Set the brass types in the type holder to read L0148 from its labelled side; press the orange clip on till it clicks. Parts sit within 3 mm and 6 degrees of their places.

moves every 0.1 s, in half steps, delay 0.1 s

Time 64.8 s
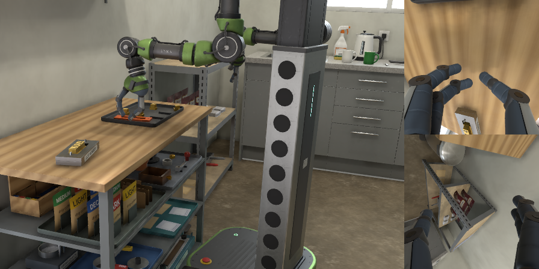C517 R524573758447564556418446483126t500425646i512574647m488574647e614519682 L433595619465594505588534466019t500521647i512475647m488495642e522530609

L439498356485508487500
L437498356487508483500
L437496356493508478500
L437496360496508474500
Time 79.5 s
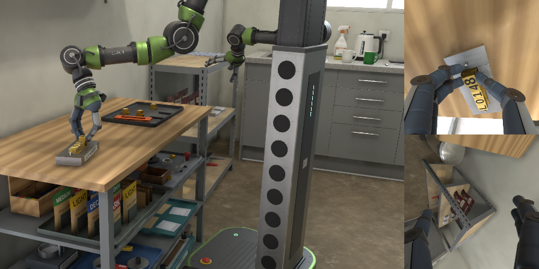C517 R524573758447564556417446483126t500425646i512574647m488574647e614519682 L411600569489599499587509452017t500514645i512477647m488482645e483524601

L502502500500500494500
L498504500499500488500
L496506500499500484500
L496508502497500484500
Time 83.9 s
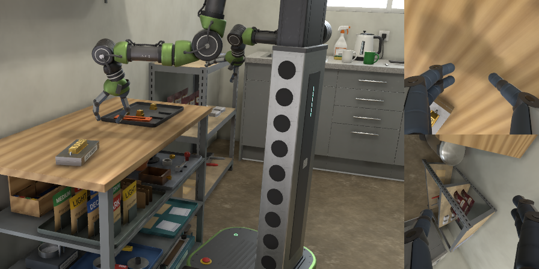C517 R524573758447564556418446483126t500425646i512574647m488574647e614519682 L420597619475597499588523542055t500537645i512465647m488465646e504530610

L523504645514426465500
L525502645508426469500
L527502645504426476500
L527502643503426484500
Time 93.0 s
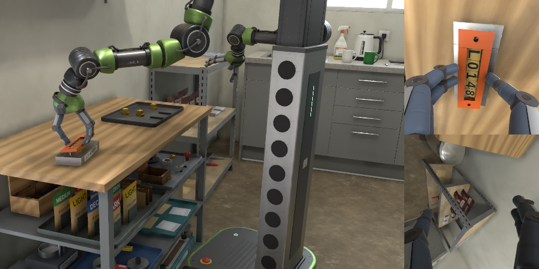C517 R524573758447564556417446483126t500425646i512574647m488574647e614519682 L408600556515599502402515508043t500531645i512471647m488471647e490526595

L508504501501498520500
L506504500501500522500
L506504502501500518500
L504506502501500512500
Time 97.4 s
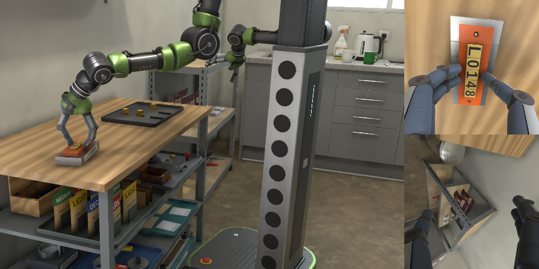C517 R524573758447563556418446483126t500425646i512574647m488574647e614519682 L408601557500600500400500508032t500524645i512475646m488475646e498528599

L502532500
L502534500t500504501
hold
Lt500505502i500500501
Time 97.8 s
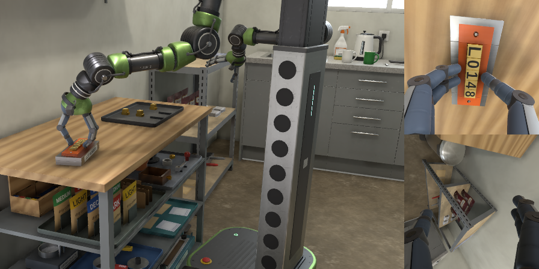C517 R525573758447563556418446483126t500425646i512574647m488574647e614519682 L408602557500600500400500508033t500524644i512475646m488475646e497528599

hold
Lt500506502
Li500500502
L502522500t500517502i500490502m500490501
L502506500t500524501i500483501m500484501
L502494500t500526501i500480501m500482501
L498482500t500525501i500491500m500493500
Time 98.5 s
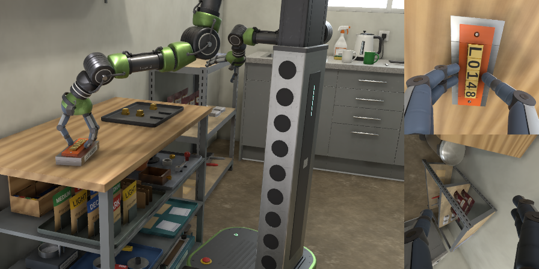C517 R524573758447563556418446483126t500425646i512574647m488574647e614520682 L409602557500600500400500508044t500529645i512468647m488467647e498528599

L502458502t500501500i500500499m500500499
L512440505t500492500
L523424511t500490500i500503500m500502500
L533412514
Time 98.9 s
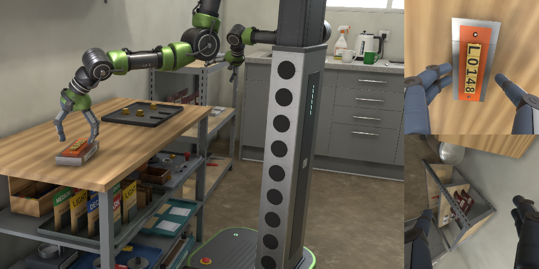C517 R523572757447564556417446483126t500425646i512574647m488574647e614520682 L409597557501600500400501508068t500545646i512460646m488461646e499529600

L539408518500500502500i500501500
L541410517t500498500
L537422516
L527442512
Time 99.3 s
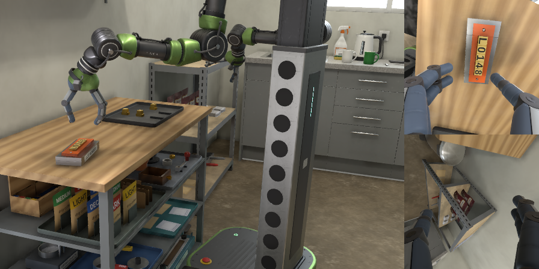C517 R524572758447564556418446483126t500425646i512574647m488574647e614519682 L414582560500600500400500508061t500540646i512462647m488462647e506530603

L516464507
L508482503
hold
hold
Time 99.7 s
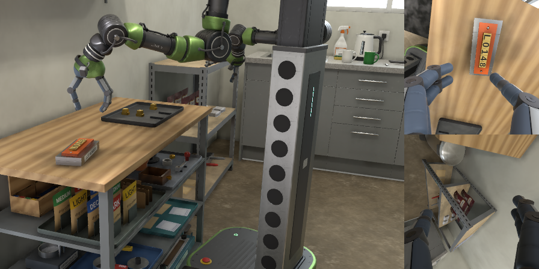C517 R524572758447564556418446483126t500425646i512574647m488574647e614519682 L418574561500600500400500508060t500539646i512462647m488462647e508530605

hold
L502500502
hold
hold
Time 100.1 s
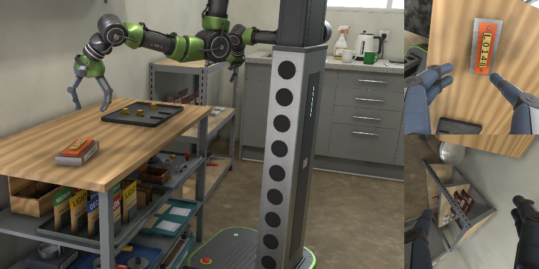C517 R524572758447564556418446483126t500425646i512574647m488574647e614519682 L418574561500600500400500508060t500539646i512462647m488462647e508530605

hold
hold
hold
hold
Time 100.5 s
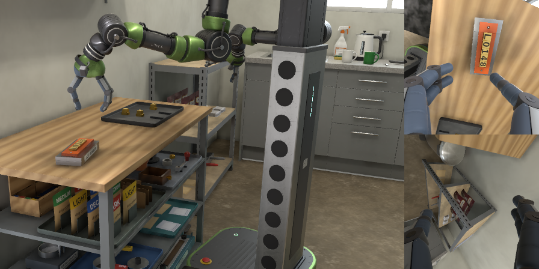C517 R524572758447564556418446483126t500425646i512574647m488574647e614519682 L418574562500600500400500508060t500539646i512462647m488462647e508530605

done
